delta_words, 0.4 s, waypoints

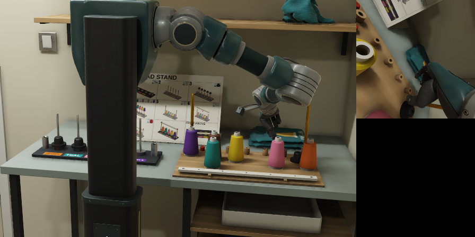R 364 513 1683, 40 92 3, -7 -1 100, 34, tips 15 13 124, 15 80 125, 7 44 74, -10 40 66, -22 39 59. Base. Camera 602, 1 26 97, 100 -2 0

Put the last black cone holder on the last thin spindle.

R right 86 down 23 near 38 cw 13 tipright 7t500499500i500500500m500500500r500500499l500500500 B500500500
